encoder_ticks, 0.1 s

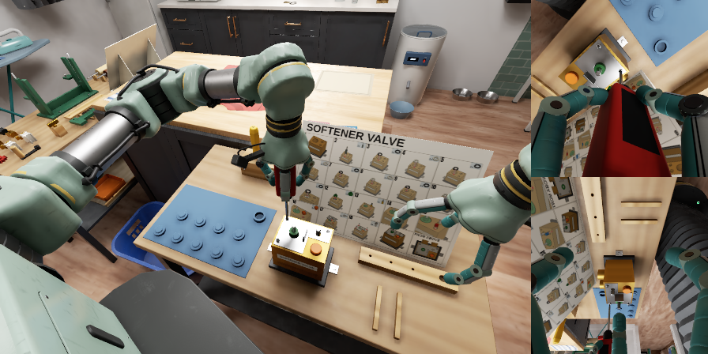R joints 99 41 -93 92 -101 100 32, 515 -176 239, -9 27 -96, -97 20 14, 109, tips 0 -63 147, 55 32 147, -54 31 146. L joints 89 27 -75 107 -134 131 129, 460 99 244, 0 0 -100, -13 99 0, 38, tips 0 29 146, 20 -11 145, -25 -16 145. Torso joints 448. Base. Camera 178 -125 651, 49 49 -72, 64 -76 -8
3172,2516,988,3092,903,3191,2409,109,0,-63,147,55,32,147,-54,31,146,3066,2359,1192,3260,520,3543,3517,38,0,29,146,20,-11,145,-25,-16,145,448,0,0,2048

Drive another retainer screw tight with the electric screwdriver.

3172,2515,988,3089,903,3191,2408,109,0,-63,147,55,32,147,-54,31,146,3058,2359,1186,3260,514,3536,3517,23,0,6,136,-8,0,129,-2,8,130,447,0,0,2048
